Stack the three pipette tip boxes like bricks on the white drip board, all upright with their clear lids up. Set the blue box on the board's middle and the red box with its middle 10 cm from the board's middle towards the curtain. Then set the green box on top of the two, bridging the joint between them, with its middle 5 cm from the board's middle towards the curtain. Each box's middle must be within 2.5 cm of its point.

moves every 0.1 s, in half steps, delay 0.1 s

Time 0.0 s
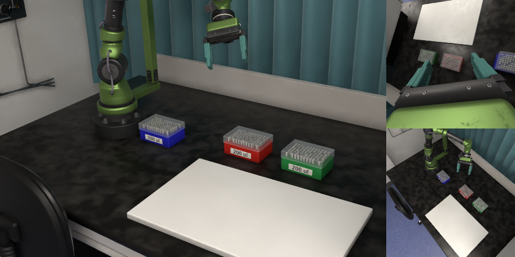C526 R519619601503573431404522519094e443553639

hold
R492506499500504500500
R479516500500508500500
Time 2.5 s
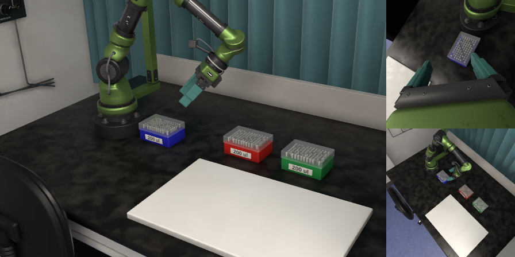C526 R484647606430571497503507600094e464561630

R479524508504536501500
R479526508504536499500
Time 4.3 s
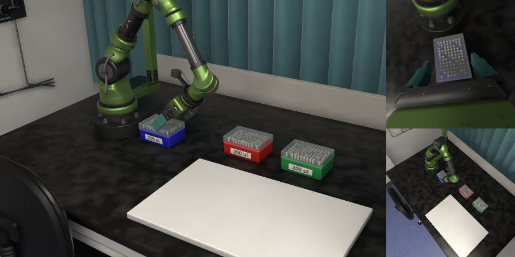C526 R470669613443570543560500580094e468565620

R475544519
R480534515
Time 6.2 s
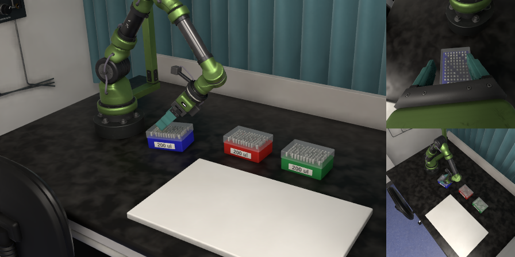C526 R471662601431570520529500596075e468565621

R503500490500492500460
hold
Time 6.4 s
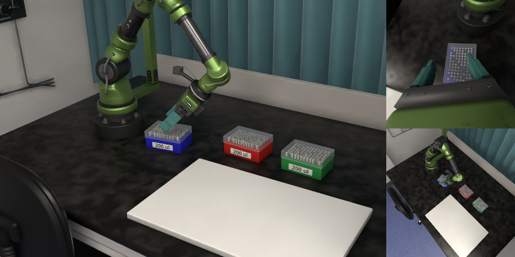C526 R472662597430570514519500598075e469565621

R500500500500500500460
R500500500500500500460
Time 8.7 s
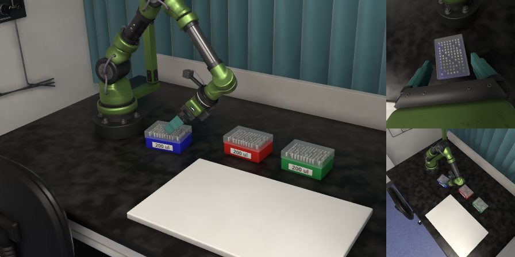C526 R478665601434569531543500590094e473570617

R470546513501500498500
R472544514
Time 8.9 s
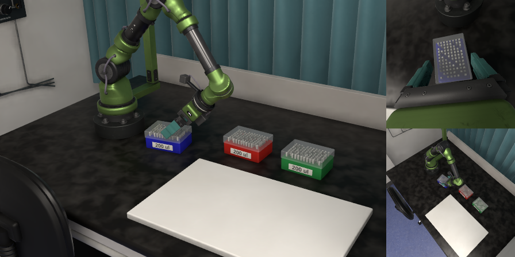C526 R475670602434569531543500590094e474571617

R480534510
R487522506500500500482
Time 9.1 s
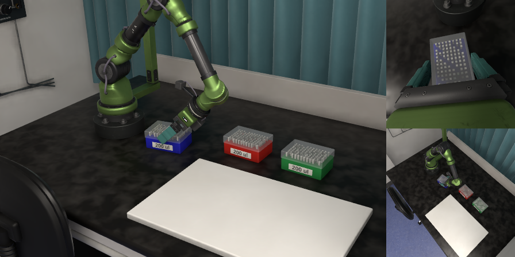C526 R472675604435569531543500590094e475572616

R493512502
R497506501
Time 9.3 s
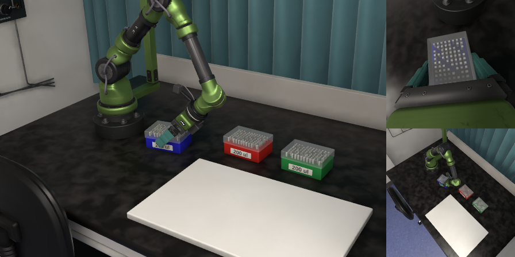C526 R470677604435569531543500590094e476573615

hold
hold
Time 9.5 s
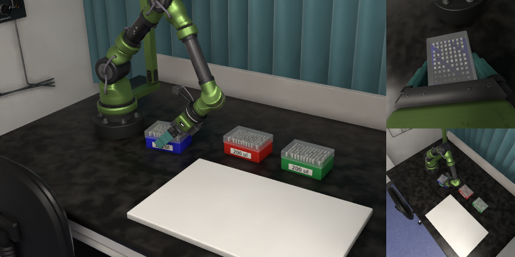C526 R470678605435569531543500590094e477573615

hold
hold
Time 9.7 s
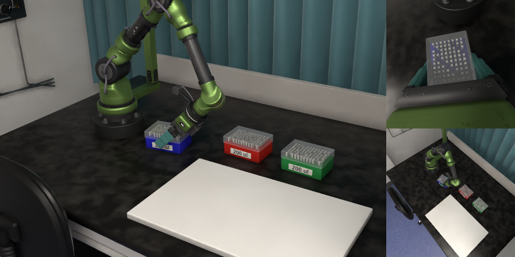C526 R470678605435569531543500590088e477573615

hold
R500480500
R502458494
R510442476500490500500
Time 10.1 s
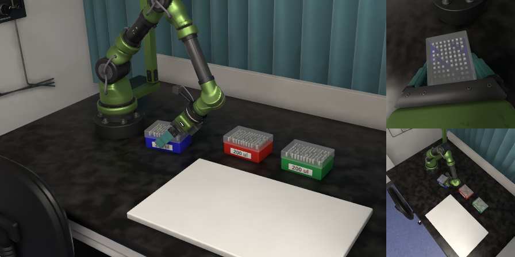C526 R470677605435569531543500590088e476572615

R519438456500480500500
R521452450500470500500
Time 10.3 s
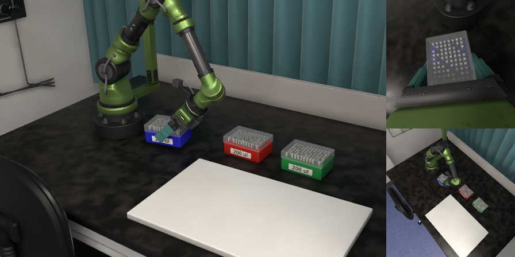C526 R471671602434569529540500591088e473569617

R518472451499464502500
R517484453499462502500
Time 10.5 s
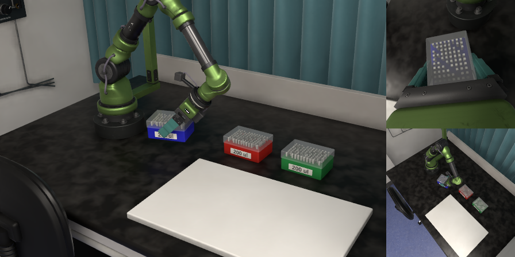C526 R473665597432570522531499595088e471568618

R517488455500462500500
R516490457500462500500
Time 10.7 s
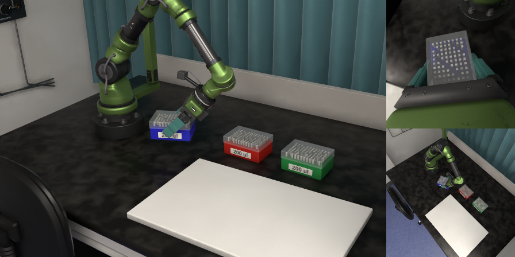C526 R475663592429569512517500599088e472568618

R519492456500462500500
R519494456500462500500
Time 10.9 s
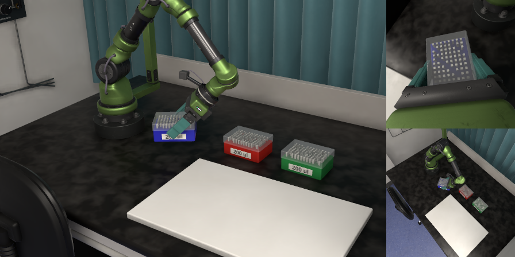C526 R477662587428569502503500600088e473568619

R519496456500462500500
R521496456500462500500
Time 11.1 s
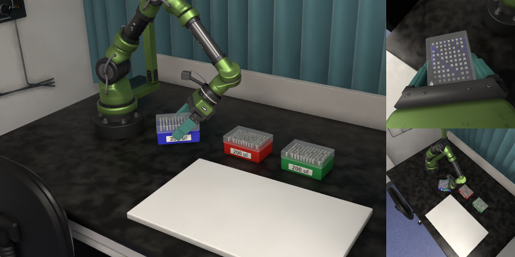C526 R479661582428569492489499599088e473569619

R521496456498462499500
R521498456498462499500
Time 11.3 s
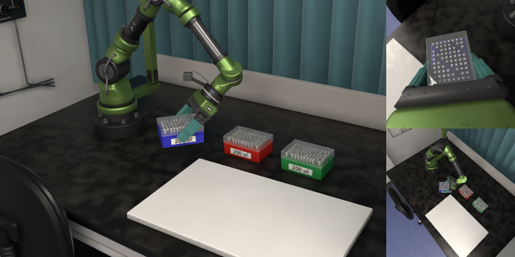C526 R481661578430569482475499597088e473569620

R521498456500462500500
R523500455500462500500
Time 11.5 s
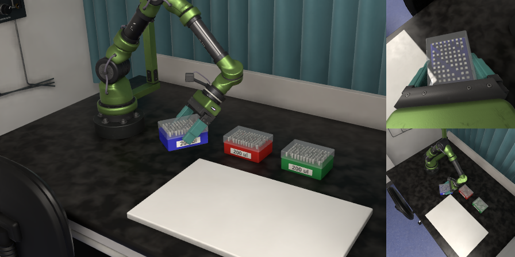C526 R483661573434569472461500592088e473569620

R523500455500462500500
R522500457500462500500
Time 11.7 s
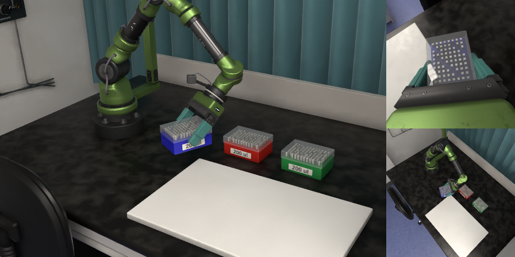C526 R486661568438569463448500586088e473568620

R522498457500464500500
R522498457500464500500
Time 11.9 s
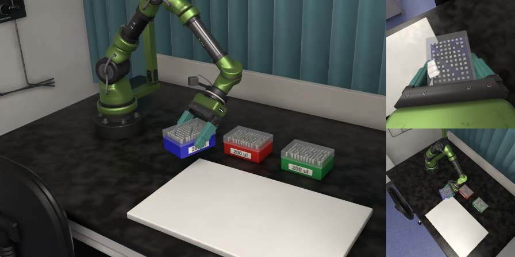C526 R488661563444569455437499577088e473568620

R522500457498462499500
R524500457498462499500
